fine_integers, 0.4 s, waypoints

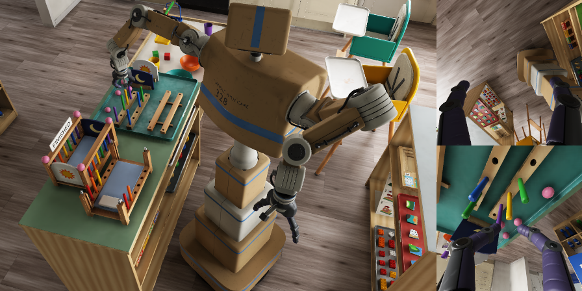R 89 -746 158, -16 -30 -94, 88 -47 0, 26, tips 0 -22 146, 0 21 147. L 324 373 455, 0 0 -100, 0 -100 0, 126, tips 0 75 146, 0 -74 147. Base. Camera 861 604 1439, -49 -43 -76, -69 72 4
8947,-74604,15849,25098,15160,-4397,2574,0,-2153,14649,0,2080,14714,32420,37256,45501,-31409,-9,30,12610,0,7453,14603,0,-7406,14655,0,0,0

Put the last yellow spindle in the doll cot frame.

8953,-74471,13379,25098,15159,-4396,1392,0,-1814,14534,0,1642,14603,32389,37286,45503,-31419,-10,17,12610,0,7452,14603,0,-7406,14655,34,20,10
